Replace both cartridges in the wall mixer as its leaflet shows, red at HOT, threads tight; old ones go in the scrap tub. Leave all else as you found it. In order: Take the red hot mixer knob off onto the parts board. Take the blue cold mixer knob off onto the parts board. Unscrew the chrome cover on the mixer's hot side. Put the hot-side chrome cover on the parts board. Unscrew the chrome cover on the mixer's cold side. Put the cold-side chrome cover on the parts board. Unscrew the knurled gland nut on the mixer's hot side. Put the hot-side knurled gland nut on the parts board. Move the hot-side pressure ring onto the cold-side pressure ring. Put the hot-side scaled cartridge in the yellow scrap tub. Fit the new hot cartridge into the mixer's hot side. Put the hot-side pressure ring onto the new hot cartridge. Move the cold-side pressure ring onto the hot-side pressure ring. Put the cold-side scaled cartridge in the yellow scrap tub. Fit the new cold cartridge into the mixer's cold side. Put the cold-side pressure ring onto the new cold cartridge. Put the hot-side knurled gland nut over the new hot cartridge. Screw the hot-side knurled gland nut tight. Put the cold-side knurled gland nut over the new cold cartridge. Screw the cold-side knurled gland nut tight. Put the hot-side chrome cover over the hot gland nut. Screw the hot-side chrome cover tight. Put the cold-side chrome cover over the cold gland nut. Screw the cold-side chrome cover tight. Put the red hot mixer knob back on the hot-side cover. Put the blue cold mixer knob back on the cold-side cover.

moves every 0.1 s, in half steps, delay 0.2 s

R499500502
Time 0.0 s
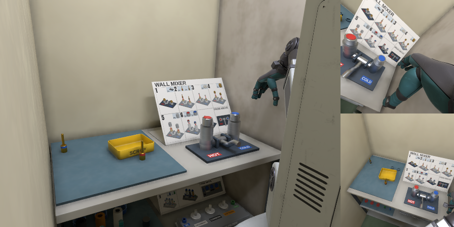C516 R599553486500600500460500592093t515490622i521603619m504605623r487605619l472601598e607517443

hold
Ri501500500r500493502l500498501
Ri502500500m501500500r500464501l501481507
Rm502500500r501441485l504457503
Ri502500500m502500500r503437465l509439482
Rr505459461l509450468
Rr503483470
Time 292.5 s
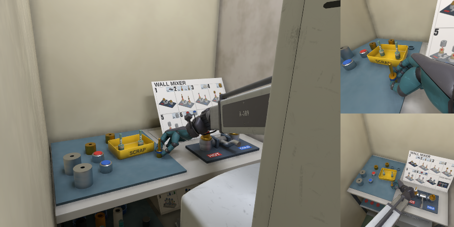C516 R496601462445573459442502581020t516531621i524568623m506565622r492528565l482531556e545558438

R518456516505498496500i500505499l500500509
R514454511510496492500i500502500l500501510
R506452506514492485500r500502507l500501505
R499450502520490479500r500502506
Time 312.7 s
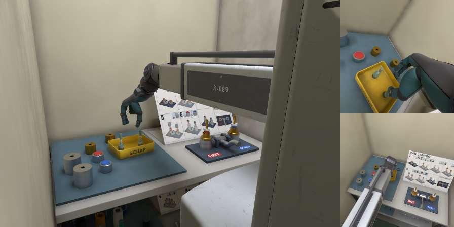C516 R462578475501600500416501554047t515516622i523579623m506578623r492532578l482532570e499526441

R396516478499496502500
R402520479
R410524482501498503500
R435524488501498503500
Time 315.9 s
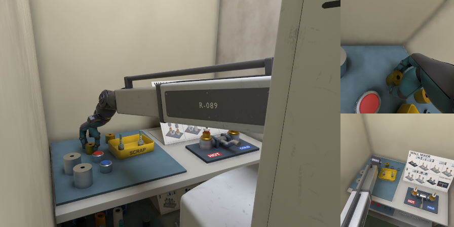C516 R424600467501600500413500550036t515522622i524573623m506573623r491531578l482532570e466546438

Rt501517495i499490498m500491497r501499496l502500496
Rr500499496l502500496
R501490503r500499496
R501474503r500499496l501499496
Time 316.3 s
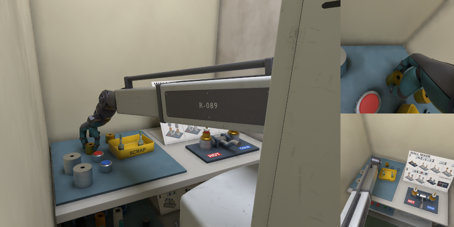C516 R424600467500600500413500550033t515523622i524571623m506572623r492530573l483531565e466546438

R506450501499498502500
R515428502499496502500i499491499r500499496l500499496
R535418505500496500500r500499496
R560422509500496500500
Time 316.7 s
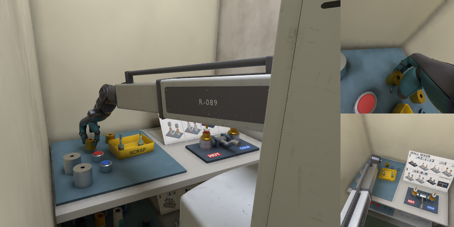C516 R425593467500600500413500549033t515523622i524571623m506571623r492529570l484530560e467541438

R584438512500496500500r500500496l500501499
R599458514500496500500
R608474515500496500500
R612480517498496499500
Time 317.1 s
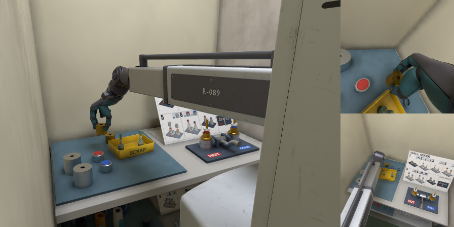C516 R441578469500600500411500546033t515523622i524571623m506572623r492528566l483531557e482527439

R612480517498496499500r500501497
R612480517500496500500
R610482516500496500500
R611482515499496497500
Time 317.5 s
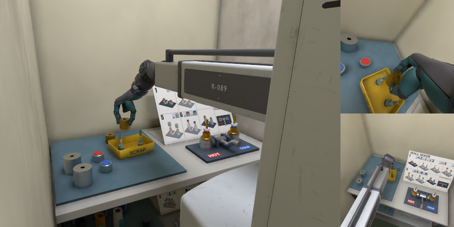C516 R464574472499600500410499544033t515523622i524571623m506572623r492529564l483531557e503523441

R612482517499496497500
R612480517498496499500
R612482517498496499500
R610482516498496499500
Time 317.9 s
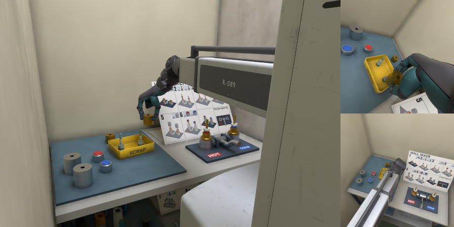C516 R488570475499600500409499541033t515523622i524571623m506572623r492529564l483531557e523520443

R612482517501494498500
R612480517
R612482517498496499500
R610482516498496499500
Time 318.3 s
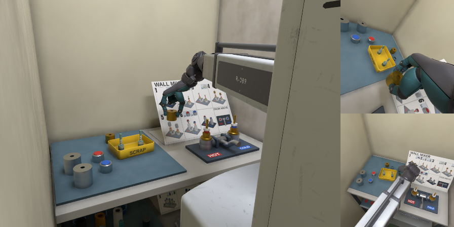C516 R508566477499600501407499538033t515523622i524571623m506572623r492529564l483531557e537517445

R609484518499496497500
R604488518499496497500
R588498514498496499500
R559510511
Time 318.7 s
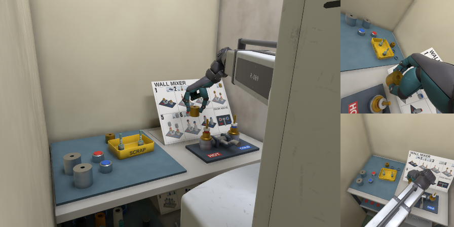C516 R531563480499600500406499535033t515523622i524571623m506572623r492529564l483531557e556514448

R531514507499498497500
R511508505
hold
R500500500500500500500
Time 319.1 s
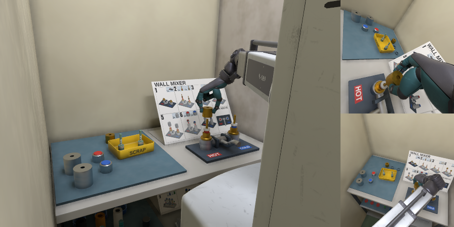C516 R542564481500600500406500533033t515523622i524571623m506572623r492529564l483531557e567515451

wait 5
R499500502
hold
hold
R499512502
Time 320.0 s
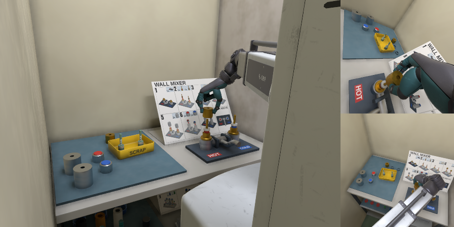C516 R542564481500600500406500533033t515523622i524571623m506572623r492529564l483531557e567515451

R501524503497500501500
R501534503
R501536503
R500538500
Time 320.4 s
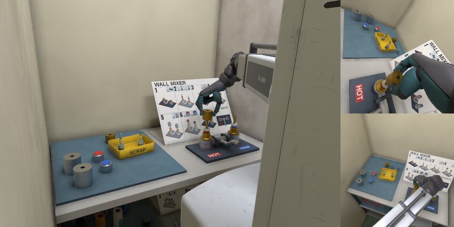C516 R542568481500600499406500533033t515523622i524571623m506572623r492529564l483531557e567517451

R500538500
R499538502
R499538502
R500532500
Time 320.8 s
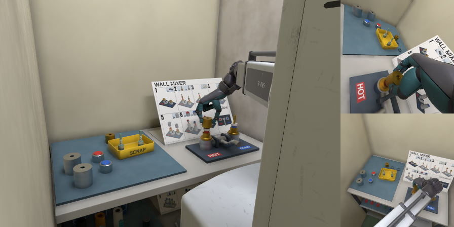C516 R542576481500600499406500533033t515523622i524571623m506572623r492529564l483531557e568524452

R500524500
R500518500
R499514502
hold
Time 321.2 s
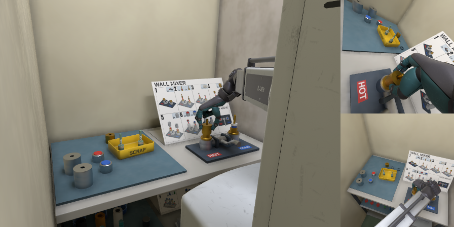C516 R542583481500600499406500533033t515523622i524571623m506572623r492529564l483531557e568530452

hold
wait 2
R499502502503502499500
R500502500503504499500
R500502500501506498500
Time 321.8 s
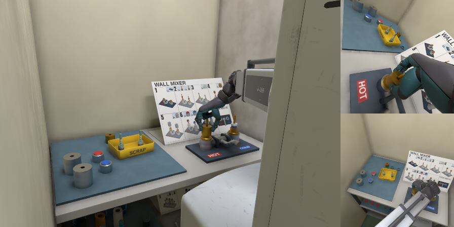C516 R542584481500600499406500533033t515523622i524571623m506571623r492529564l483531557e568531452

R500502500500514500500
R499500502500526500500
R499502502500546500500
R499502502500566500500
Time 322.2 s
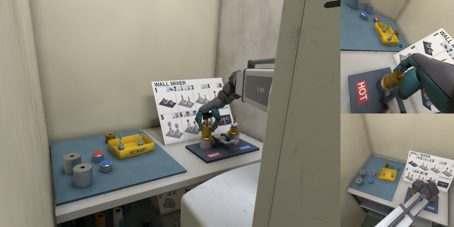C516 R542584481500600500409500541033t514523622i524571623m506572623r492529564l483531557e567531449

R499502502500584500500
R499502502500596500500t503516496i498490498m500492498
R499502502500600500500
R499502502501600498500
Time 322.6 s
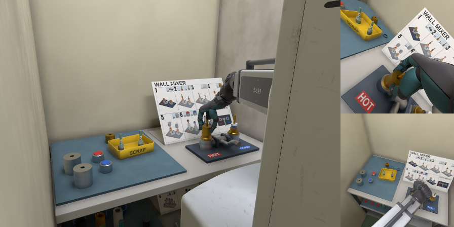C516 R542584481500600499440500580033t515523621i524571623m506572623r492529564l483531557e562531439

R499502502501600498500
R499502502501602498500
R499502502499602497500
R501502503499602497500
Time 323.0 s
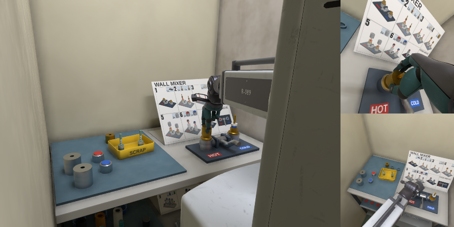C516 R542584482499600500518500598033t515524622i524571623m506572623r492529564l483531557e545531429

R501502503498602499500
R501502503498602499500
R502502501498602499500
R502502501497602498500
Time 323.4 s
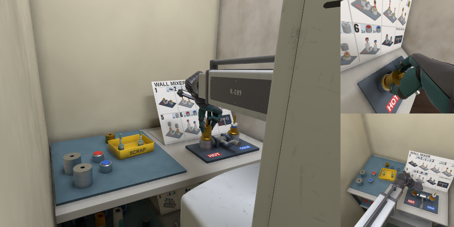C516 R542584482499600500573501568033t516523622i524571623m506572623r492529564l483531557e533531435

R502502501497602498500
R502502501497600498500
R502502501497590501500
R502504501497578501500t500513497i499492499m500494499r500500499
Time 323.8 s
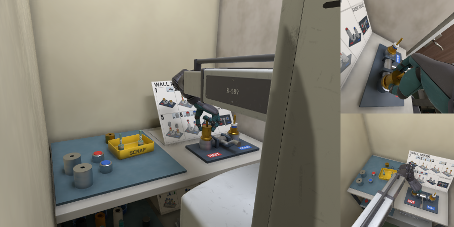C516 R542584482500600501600500492033t517523622i524571623m506571623r492529564l483531557e521532456

R502504501497558501500t500504499i500498500m500498500l501500500
R502502501497538501500t501500500i500501500m500501500r499500500l499500500
Rt501500500r499500500l499500500
R499502502497500501500t501500500i500502500m500502500r500500499l500500501
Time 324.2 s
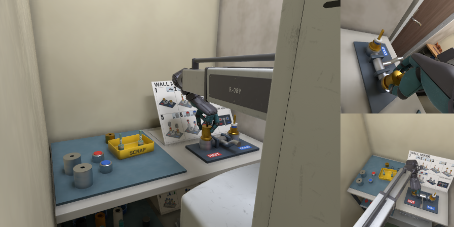C516 R542584482500600501587500451035t516521622i524571623m506572623r492529564l483531556e522532468

R499502502497486501500r501500500l501500500
R499500502498474499500t500498500i500504500m500503500
R500500500500454500500t500493500i500507500m500506500r500500503l500500502
R500500500500434500500t499492500i500508500m500507500r499499506l500499506
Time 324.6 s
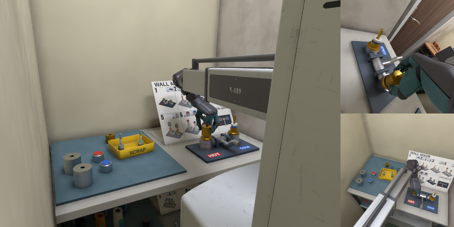C516 R542584482500600500589500455037t517521622i524573623m506573623r493529564l482531556e522532468

R500500500500416500500t499495500r499501509l500500507
R499500502502404501500m500503500r499501504l500501510
R497500501502400501500t499500500r500501503
R498500499503400499500r500501503l500501506
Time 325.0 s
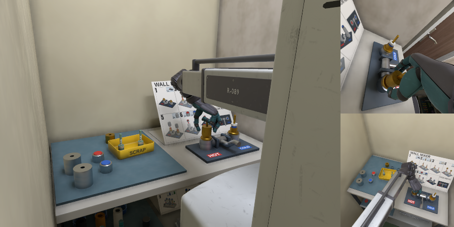C516 R542585482500600499599501514052t516514622i524581623m506581623r492529572l482531563e522532451

R500500500503398499500r500501503
R500500500502398501500r499501503
R501500498502400501500r499501503l500501502
R499498497502400501500
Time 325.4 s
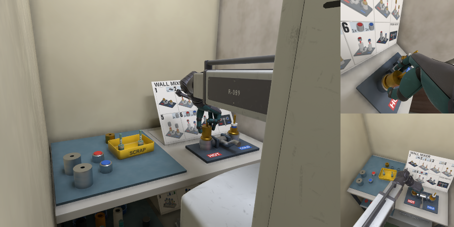C516 R542585482500600499565501576052t515514622i524581623m506581623r492531576l482531569e533532435

R501498498502400501500
R502498501503400502500
R503498502502400504500
R503500502501400503500
